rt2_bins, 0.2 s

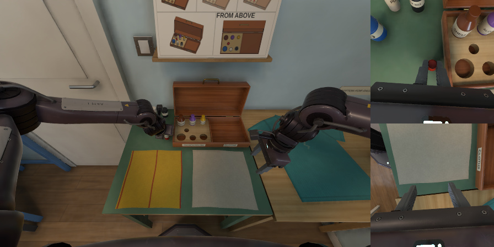R 374 -271 948, 1 14 -99, 100 -5 0, 64. L 584 102 866, 52 -8 -85, -14 -99 0, 15. Base. Head 0 48. Camera 134 -1 1433, 67 0 -75, 0 -100 0

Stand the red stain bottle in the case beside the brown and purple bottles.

0 128 128 128 128 128 128 107 129 127 145 128 128 128 234 128 128 128 128 128
